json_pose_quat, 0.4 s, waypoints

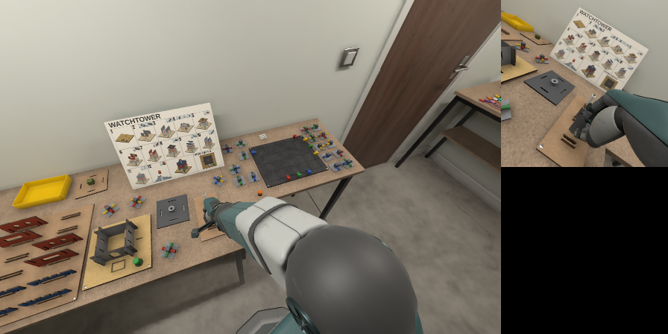R 59 569 68, -20 7 -98, 31 95 0, 0, tips 15 39 124, 24 53 125, 6 54 125. Base. Head 52 50. Camera -13 234 732, 39 51 -77, 79 -61 0
{"arm": {"position": [0.059, 0.569, 0.068], "rotation": [0.106, -0.158, -0.982, -0.018], "gripper": 0.000, "thumb": [0.015, 0.039, 0.124], "index": [0.024, 0.053, 0.125], "middle": [0.006, 0.054, 0.125]}, "base": [0.000, 0.000, 0.000], "head": [0.914, 0.874]}

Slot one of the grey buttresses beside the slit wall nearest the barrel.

{"arm": {"position": [0.025, 0.686, 0.121], "rotation": [0.111, -0.138, -0.984, -0.009], "thumb": [0.016, 0.054, 0.118], "index": [0.022, 0.043, 0.122], "middle": [0.005, 0.045, 0.121]}, "base": [-0.001, 0.000, -0.001], "head": [0.912, 0.874]}
